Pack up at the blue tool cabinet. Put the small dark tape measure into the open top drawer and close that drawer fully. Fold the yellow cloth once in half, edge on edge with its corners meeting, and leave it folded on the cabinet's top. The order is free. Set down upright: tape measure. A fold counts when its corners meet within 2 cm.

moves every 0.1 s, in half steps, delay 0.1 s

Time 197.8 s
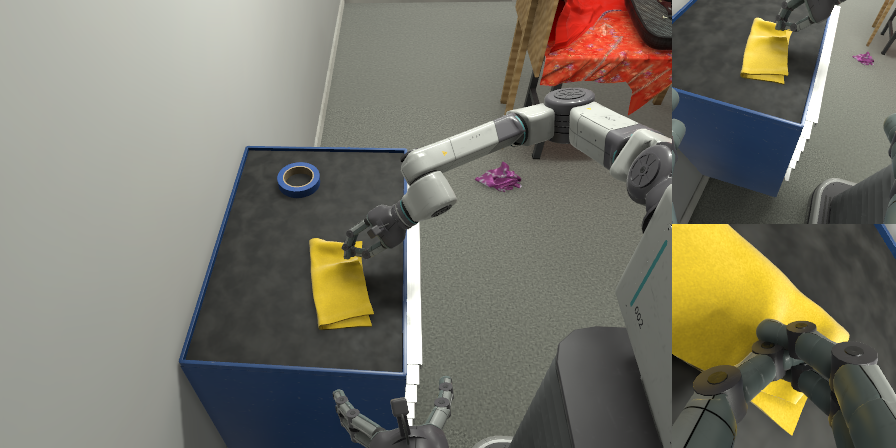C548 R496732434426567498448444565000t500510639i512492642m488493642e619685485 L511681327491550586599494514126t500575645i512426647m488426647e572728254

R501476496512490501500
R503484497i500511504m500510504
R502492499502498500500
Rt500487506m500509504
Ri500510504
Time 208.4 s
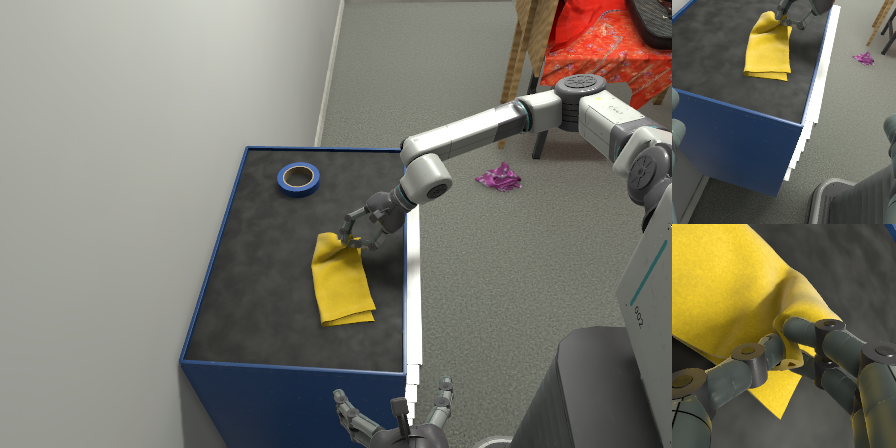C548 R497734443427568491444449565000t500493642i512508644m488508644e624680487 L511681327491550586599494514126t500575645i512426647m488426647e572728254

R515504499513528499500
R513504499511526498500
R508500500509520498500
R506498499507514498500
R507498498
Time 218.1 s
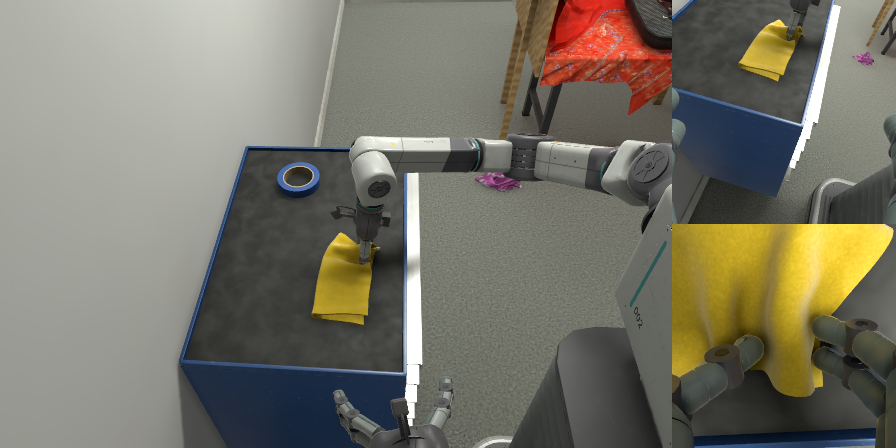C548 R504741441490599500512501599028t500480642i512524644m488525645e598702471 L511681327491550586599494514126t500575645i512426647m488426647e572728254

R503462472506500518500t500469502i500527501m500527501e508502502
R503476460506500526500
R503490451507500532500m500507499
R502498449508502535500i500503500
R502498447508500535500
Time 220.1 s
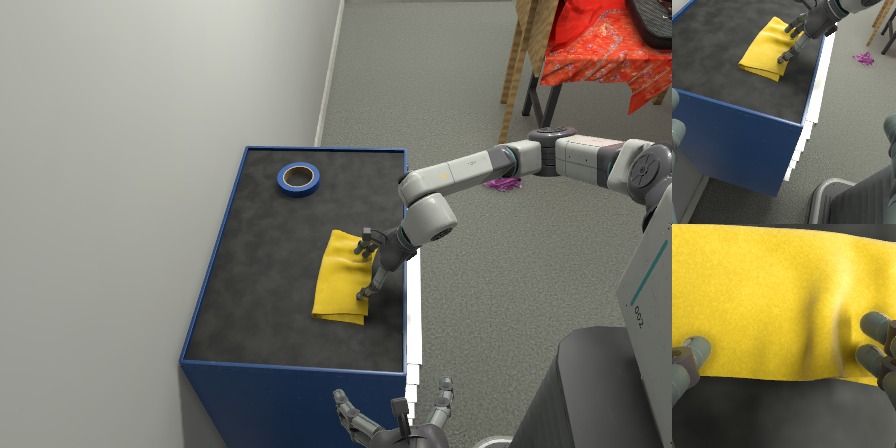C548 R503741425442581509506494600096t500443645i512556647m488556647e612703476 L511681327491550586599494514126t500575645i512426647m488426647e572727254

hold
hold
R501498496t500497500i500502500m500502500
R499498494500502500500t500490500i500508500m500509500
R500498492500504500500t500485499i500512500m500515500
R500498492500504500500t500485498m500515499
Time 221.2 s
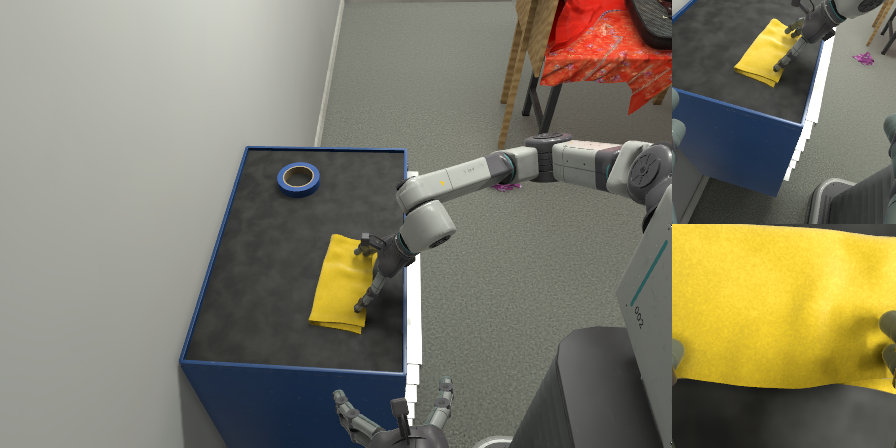C548 R502742422442581510510494599126t500426644i512568647m488572646e610705474 L511681327491550586599494514126t500575645i512426647m488426647e572728254

Rt500514503i500494501m500494502
Rt500522504i500487503m500488504
Rt500527504i500482503m500481505
Rt500519502i500487502m500486503
Rt500506500i500496500m500494501
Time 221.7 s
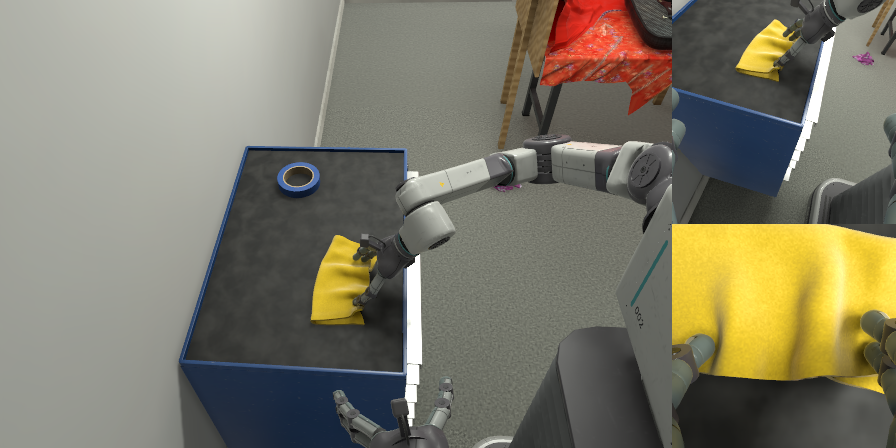C548 R502741422442581511511495599091t500449648i512554649m488560650e610706473 L511681327491550586599494514126t500575645i512426647m488426647e572728254

Rt500496499i500503499m500501499
Rt500493498i500505498m500503498
Rt500494498
Ri500501499m500501498
Rt500499499i500500499m500499498
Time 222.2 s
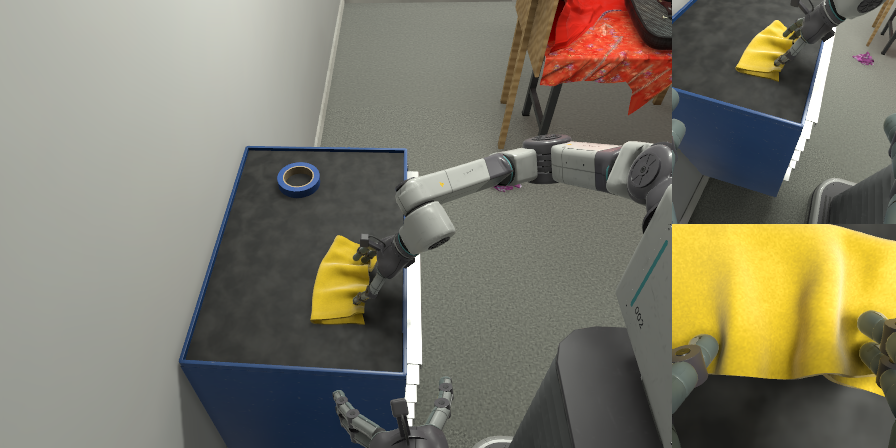C548 R502742422442581511511494599093t500447647i512555648m488559649e610706473 L511681327491550586599494514126t500575645i512426647m488426647e572728254

Rt500499499
Rm500500499
R502496499
R502494499
Rt500499500
R502494499
hold
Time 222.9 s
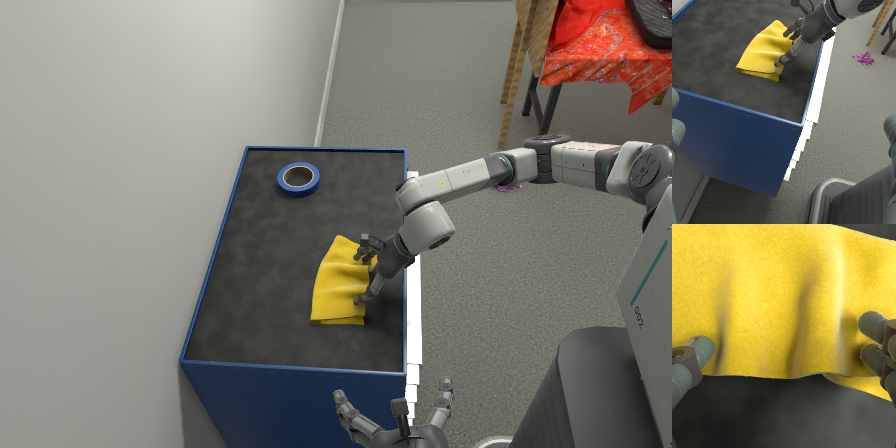C548 R502741422443581511511494599094t500446646i512555647m488559647e610706473 L511681327491550586599494514126t500575645i512426647m488426647e572728254

R500494498
hold
R502496499
R502496500
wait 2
R500488500493510504500
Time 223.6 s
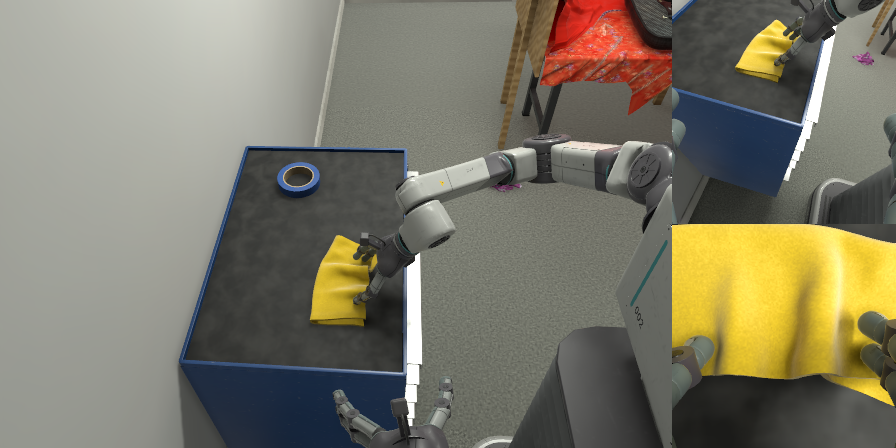C548 R502741422443581511511494599095t500445646i512555647m488559647e609706473 L511681327491550586599494514126t500575645i512426647m488426647e572728254

R500478502486518507500
R501474502481524510500t500495500i500504500
R503472505479526511500t500489500i500510500m500506500
R514480512481526512500t500487500i500512500m500508500
R523488514483524512500i500509499
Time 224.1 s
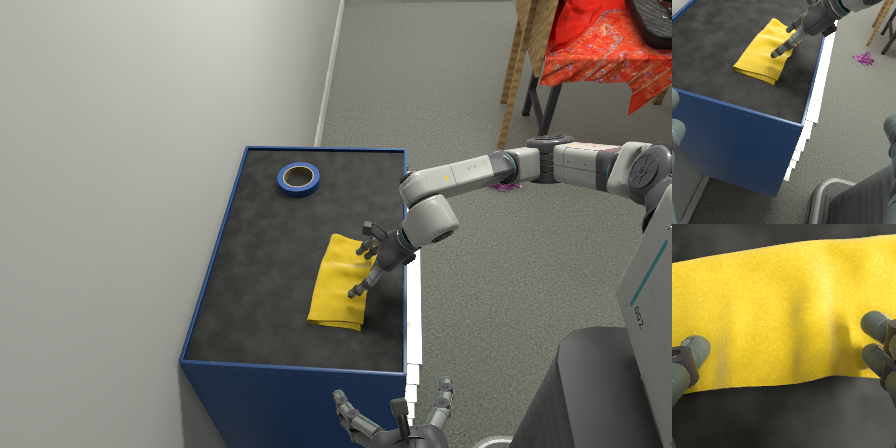C548 R502736423439578510527509596102t500441646i512558647m488560647e612706473 L511681327491550586599494514126t500575645i512426647m488426647e572728254

R522498511487516509500
R514504510492510508500
R507512504495506505500
R506516501
R504510509
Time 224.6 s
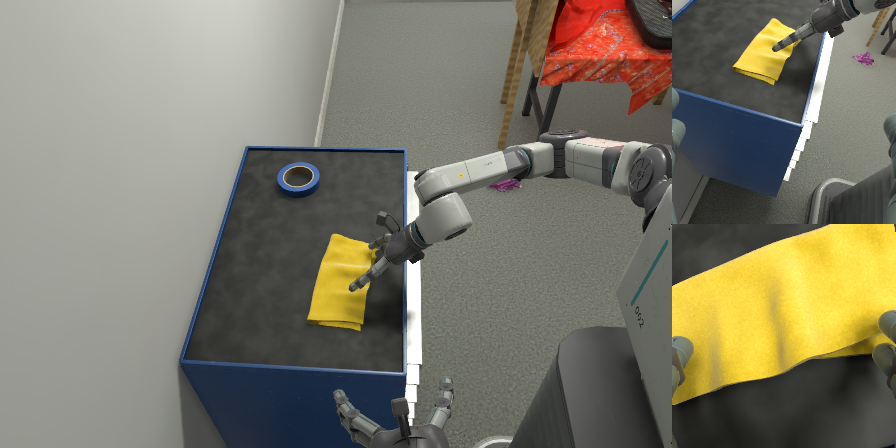C548 R506737426434574511539522589119t500431646i512567647m488567647e619705476 L511681327491550586599494514126t500575645i512426647m488426647e572728254

R504502519
R503498523
R503496523m500501500
R505498524e511492507
R503498523
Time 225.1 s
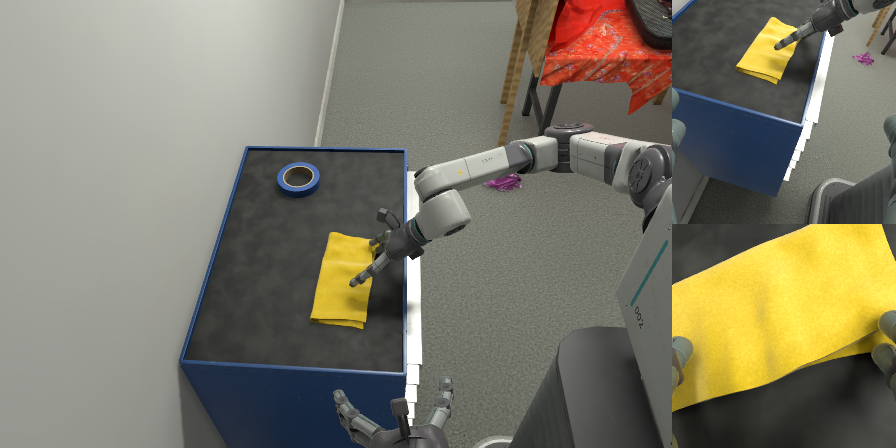C548 R506738431434574511539522589119t500431646i512567647m488567647e622702478 L511681327491550586599494514126t500575645i512426647m488426647e572728254

R502498525
R502496525m500501499
R501496523
R501498521
hold
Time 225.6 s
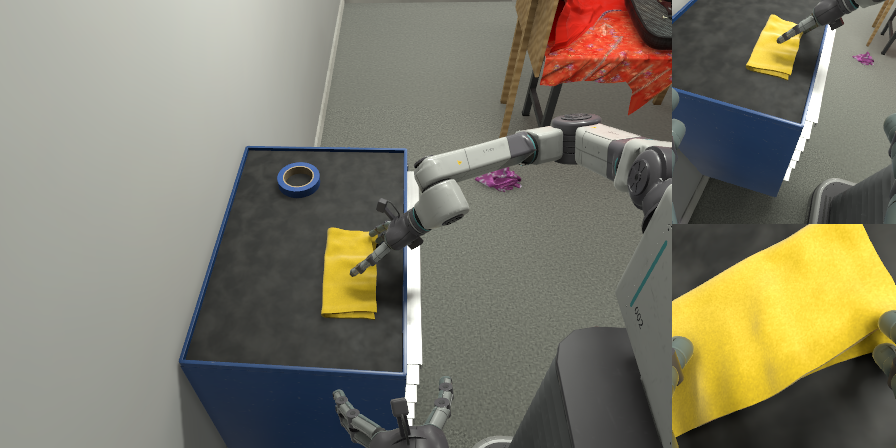C548 R506738438434574511539522589119t500431646i512567647m488568646e625698481 L511681327491550586599494514126t500575645i512426647m488426647e572728254

hold
R502496499m500500501
hold
L501500502
Rm500499500 L495514521498498501500
L487530544495494503500
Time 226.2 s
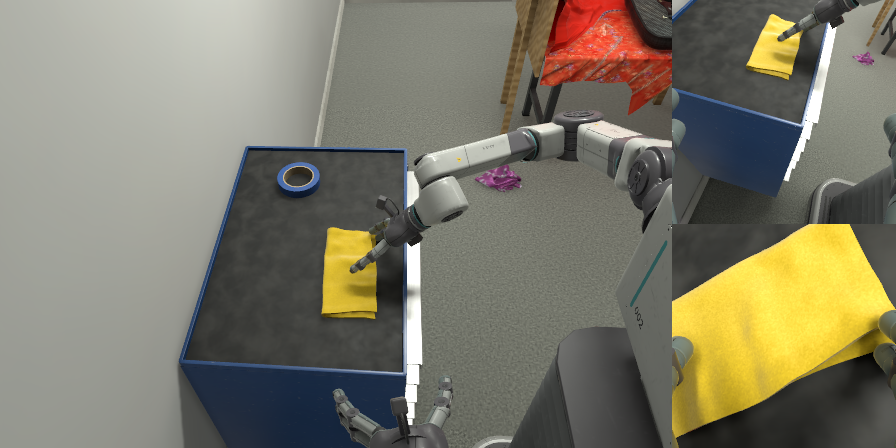C548 R506738439434574511539522589120t500431646i512567647m488568647e626697481 L511682328490550586599494514126t500575645i512426647m488426647e572728255

L483542564493490502500
L480550575493490504500
L479554579491490504500
L479556581491488504500
L477554581493488504500e500508543
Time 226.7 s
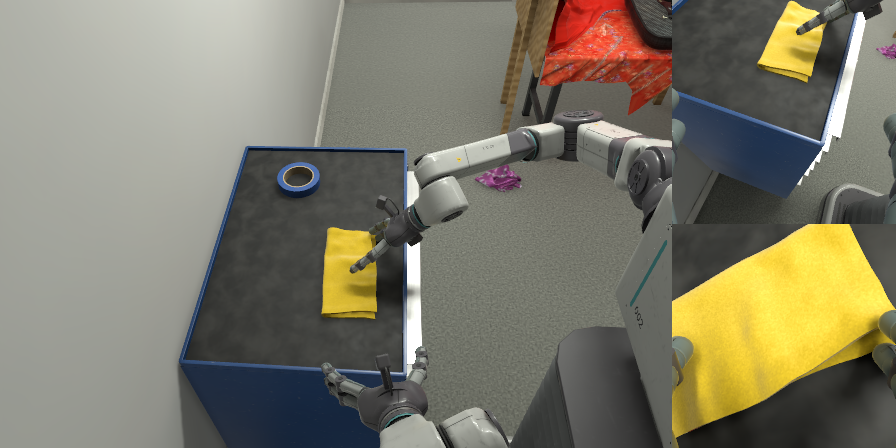C548 R506738439434574511539522589119t500431646i512567646m488567647e626697481 L505695347482556581597498522126t500575645i512426647m488426647e572730260

L477554581493488504500e501508548
L477554579491490504500
L479554579490490506500
L479556581490488506500
L476554583493488504500
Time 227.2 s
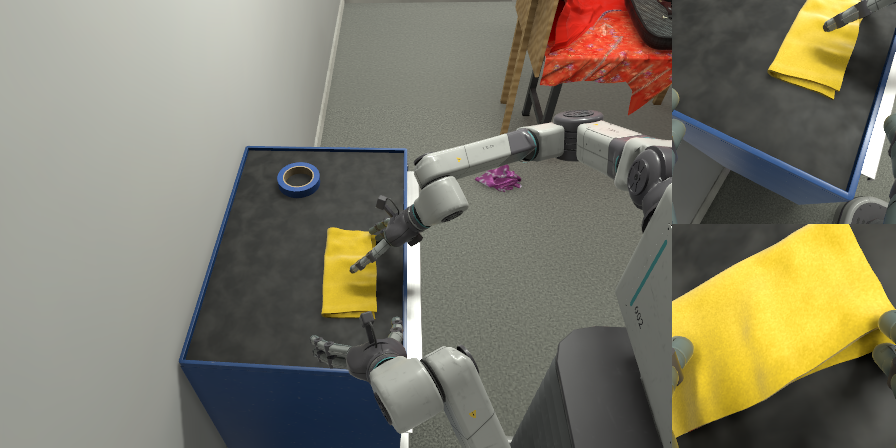C548 R506738439434574511539522589119t500431646i512567647m488567647e626697481 L499711370472561574595504532126t500575645i512426647m488426647e572731272

L477554581493488504500
L477554579491488504500
R502490499 L478552577493490504500
R500486498 L478550573493490504500
R496488501 L484546558495492503500
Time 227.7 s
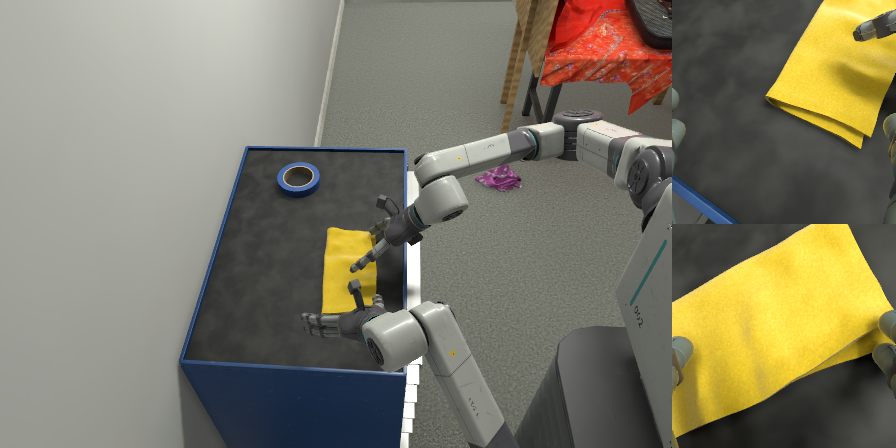C548 R506737439434574511539522589119t500431646i512567647m488567647e626697481 L492727392464566566591510540126t500575645i512426647m488426647e570729287

R492492500 L490542541497494503500
R494498499 L497538522
R499504498 L500534508
R500504498 L502526500500500500500
R502502499 L502520499
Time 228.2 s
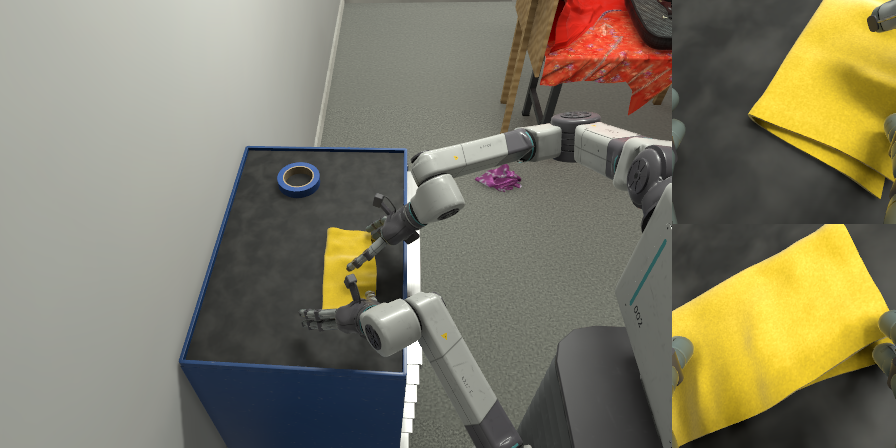C548 R505738440434574511539522589119t500431646i512567647m488567647e625697481 L490738401460567563589513543126t500575645i512426647m488426647e572729295

L502510499
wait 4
L503496497
Rm500501500 L503494495
hold
hold
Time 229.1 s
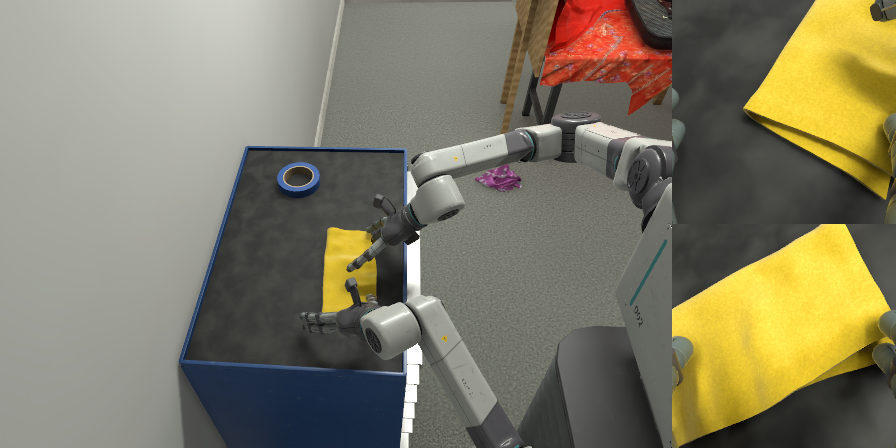C548 R505738440434574511539522589119t500431646i512567647m488567647e625698481 L490740401460567563589513543126t500575645i512426647m488426647e573729294

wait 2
L502498499
L501498494
L501498488
L499498485
Rm500500499 L499496485
L501496486
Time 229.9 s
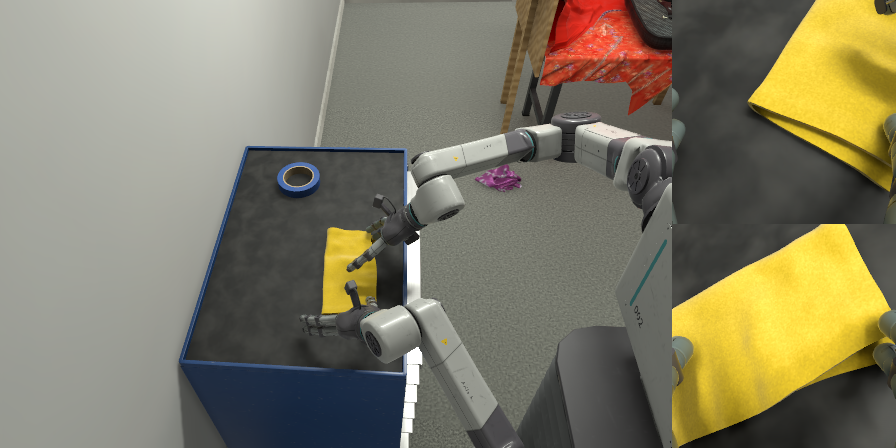C548 R505738440434574511539522589120t500431646i512567647m488568647e625698481 L490740399460567563589513543126t500575645i512426647m488426647e573730293

L501496488
L500498492
Rm500500501
hold
hold
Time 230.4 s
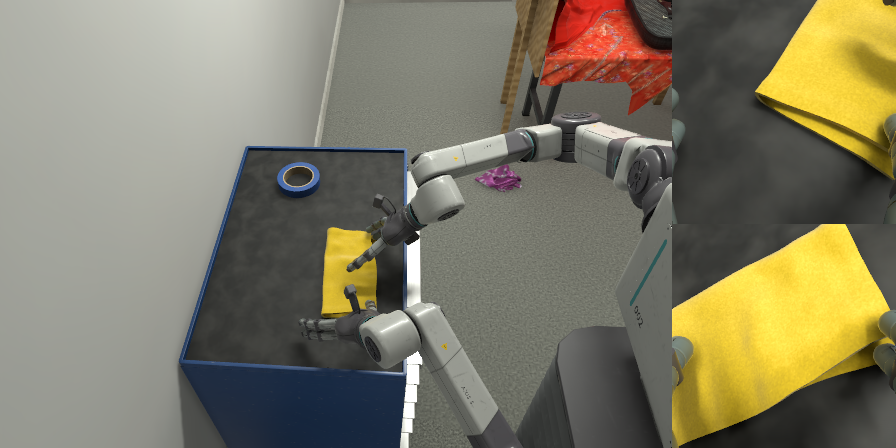C548 R505738440434574511539522589119t500431646i512567647m488567647e625698481 L489740397460567563589513543126t500575645i512426647m488426647e573730292

R503498497 L502498499
L503500497
R500500498 L501500494
L500498490
L501498488e494498490
Rm500500499 L501498488
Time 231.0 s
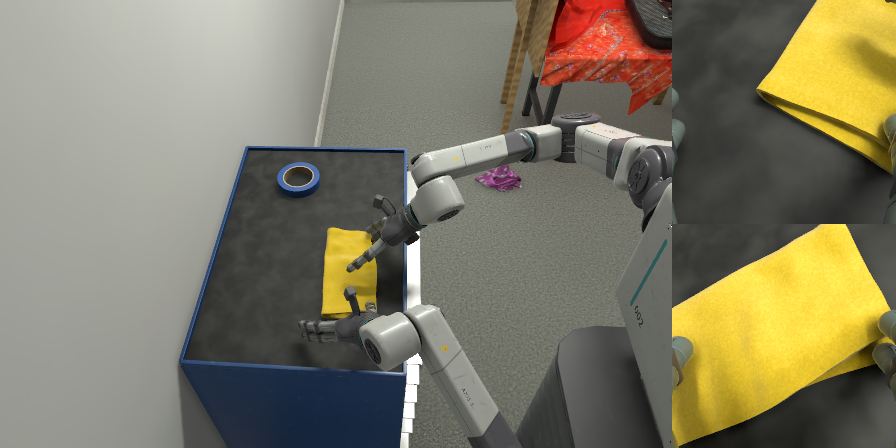C548 R505738440434574511539522589119t500431646i512567647m488567647e625698481 L489741396460567563589513543126t500575645i512426647m488426647e573730291

L499498487
L500498490
Rm500501500
hold
L501498496
hold
Lt500499500
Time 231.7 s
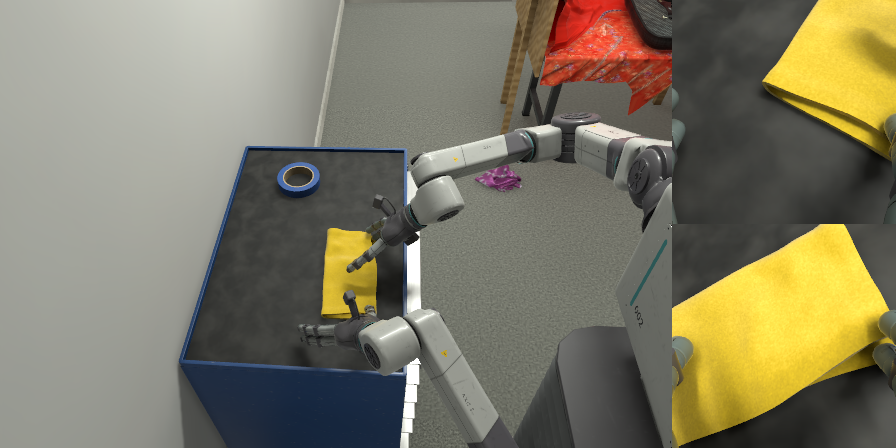C548 R504738440434574511539522589119t500431646i512567647m488567646e625698481 L489741394460567563589513543126t500575645i512426647m488426647e573731289

hold
R504488499 L503490497
R508472500 L503480497
R513466507504492501500 L506470491
R516472518508482500500 L510464486
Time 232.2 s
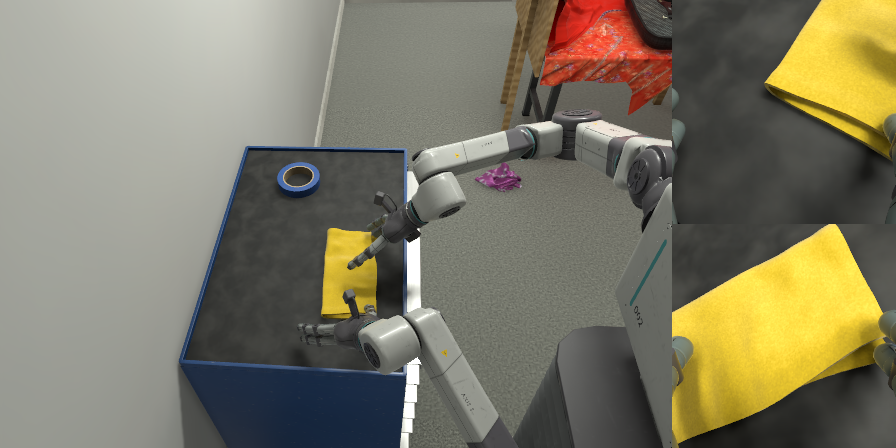C548 R505735440434574511538521590120t500431646i512567647m488568646e625696481 L489739394460567563589513543126t500575645i512426647m488426647e573730289

R520480527513476499500 L512464476500498500500t500501500
R521482534515474499500 L515464471500498498500
R521484534513474499500 L516466467502498499500
R518486527510476500500 L516470469
R516488520510478500500 L513474472
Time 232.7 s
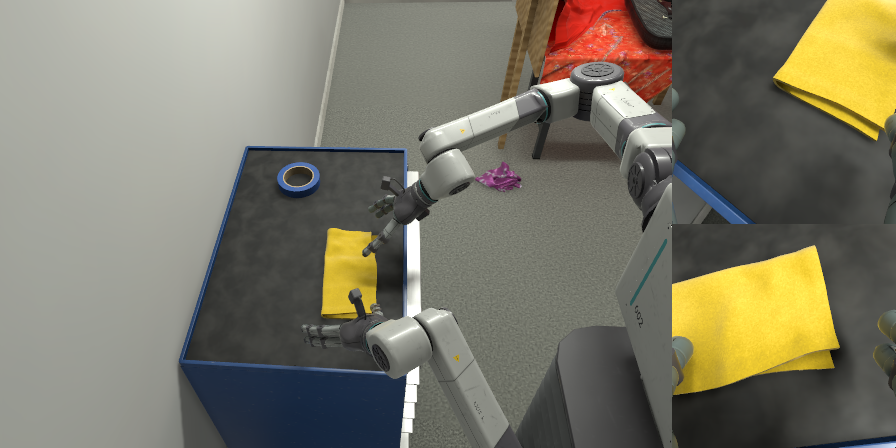C548 R510731449433574504518510598120t500431646i512567646m488568646e631674489 L492730387460567563589512544126t500576645i512426647m488426647e573731286

R516488520511478498500e481352495 L512474474500498498500
R517486525511478498500e487382485 L512476474
R515486524508480500500 L511476478
R512492517506486499500 L511482480
R508492510504492501500 L507486487
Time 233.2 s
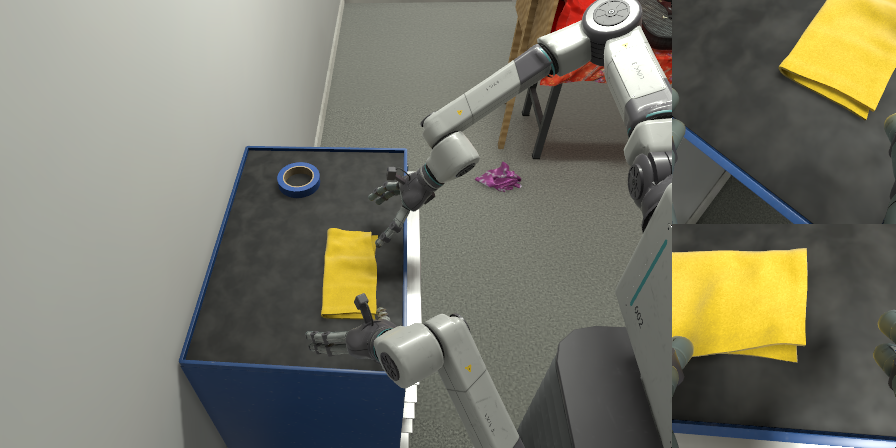C548 R514729455433574498498501600120t500431646i512567646m488568646e628639487 L495724381460567563588511545126t500576645i512426647m488426647e574732282

hold
hold
L502496499
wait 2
R503496497
hold
R503496497
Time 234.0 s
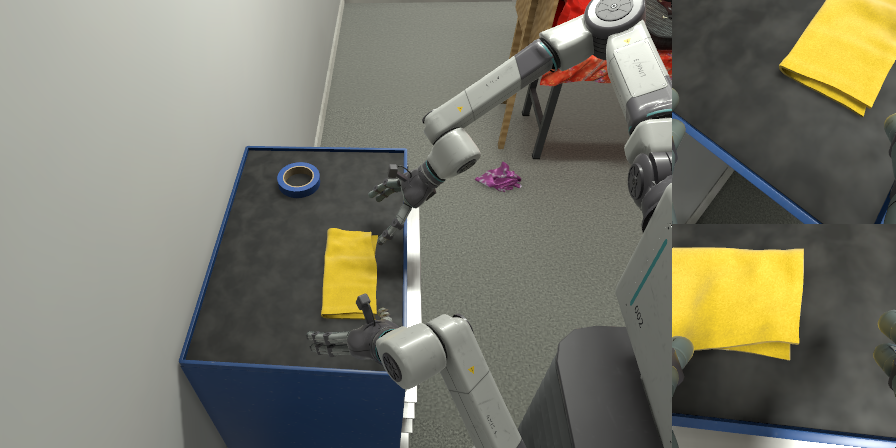C548 R515728456433574497496500600120t500431646i512567646m488568646e628635486 L495723380460567563589511545126t500576645i512426647m488426647e574732282

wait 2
R521480497 L521482480
R541460500 L544466463
R556444499 L559454450e514510468
R564440501 L564450445
R559446504 L560454448
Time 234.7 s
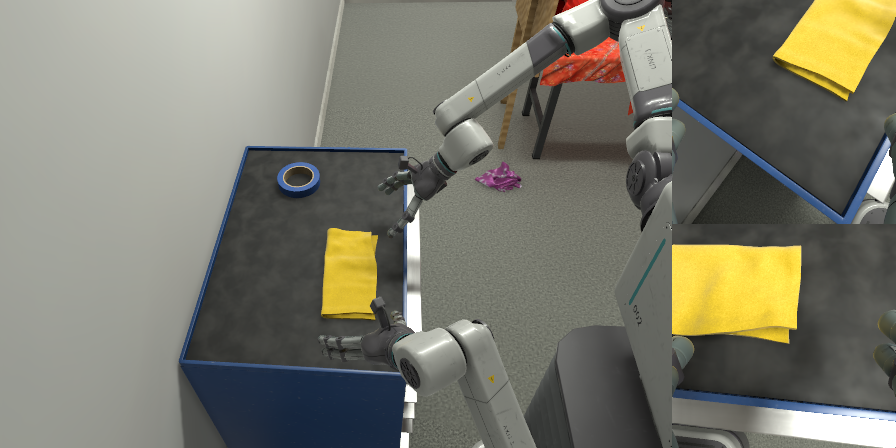C548 R522721456433574497496500600120t500431646i512567646m488568646e632621481 L503717373460567563588511545126t500576645i512426647m488426647e577734277

R548454507 L552458455
R534468504 L538470468
R525478500 L527478480
R515488499 L515488489
hold
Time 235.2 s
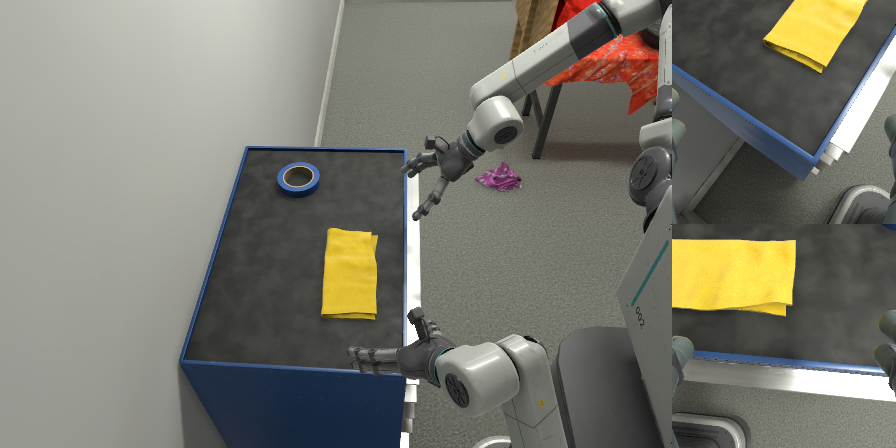C548 R534711457433574497496500600120t500431646i512567646m488568646e647612473 L515708363460567563588511545126t500576645i512426647m488426647e580736272

hold
hold
hold
R502496499
L502496499
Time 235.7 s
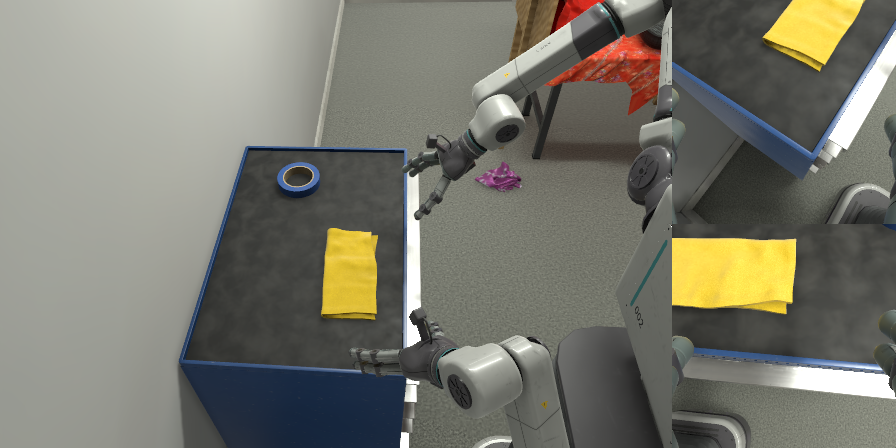C548 R534711457433574497496500600120t500431646i512567646m488568646e648612473 L515708362460567562589511545126t500576645i512426647m488426647e580736272

hold
hold
hold
hold
hold
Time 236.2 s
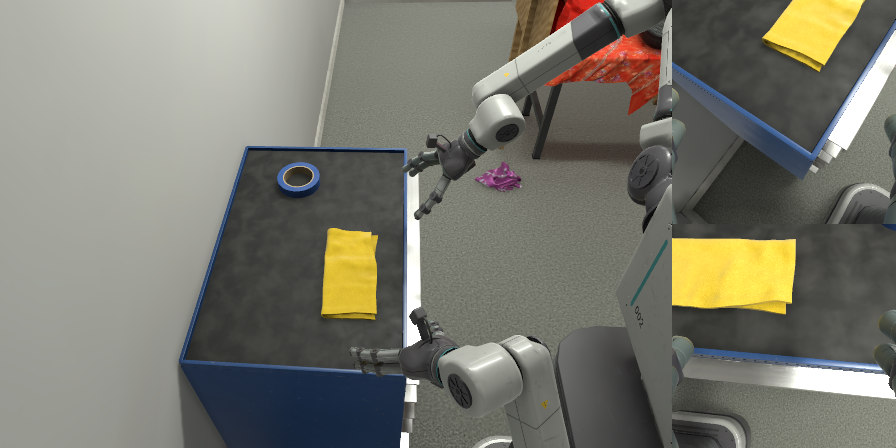C548 R534710457433574497496500600120t500431646i512567646m488568646e648612473 L515708362460567563589511545126t500576645i512426647m488426647e580736272

hold
hold
hold
hold
hold
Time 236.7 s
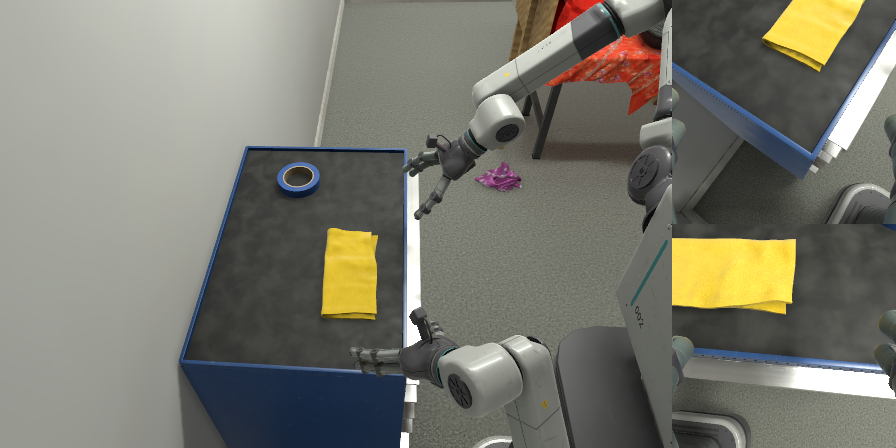C548 R534710457433574497496500600120t500431646i512567646m488568646e648612473 L515708362460567562589511545126t500576645i512426647m488426647e580736272

done
